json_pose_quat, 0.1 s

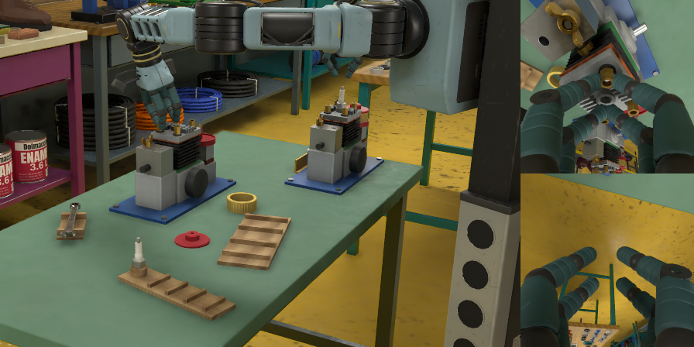R 548 -247 219, 16 -25 -96, 84 54 0, 19, tips 19 -18 131, 19 17 131, -19 17 131, -19 -17 131. L 534 348 181, -8 -29 -95, 97 -26 0, 6, tips 19 11 129, 19 -11 131, -19 -4 130, -19 4 130. Base. Camera -837 1414 648, 67 -67 -32, -69 -72 3
{"right": {"position": [0.548, -0.247, 0.219], "rotation": [0.131, 0.475, 0.867, -0.073], "gripper": 0.019, "thumb": [0.019, -0.018, 0.131], "index": [0.019, 0.017, 0.131], "middle": [-0.019, 0.017, 0.131], "ring": [-0.019, -0.017, 0.131]}, "left": {"position": [0.534, 0.348, 0.181], "rotation": [0.091, 0.784, 0.602, -0.121], "gripper": 0.006, "thumb": [0.019, 0.011, 0.129], "index": [0.019, -0.011, 0.131], "middle": [-0.019, -0.004, 0.130], "ring": [-0.019, 0.004, 0.130]}, "base": [0.000, 0.000, 0.000]}

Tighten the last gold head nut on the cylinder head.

{"right": {"position": [0.548, -0.247, 0.220], "gripper": 0.018}, "left": {"position": [0.531, 0.349, 0.182], "rotation": [0.079, 0.831, 0.536, -0.122], "gripper": 0.000, "thumb": [0.018, -0.019, 0.109], "index": [0.019, 0.033, 0.091], "middle": [-0.019, 0.036, 0.090], "ring": [-0.019, -0.036, 0.090]}}
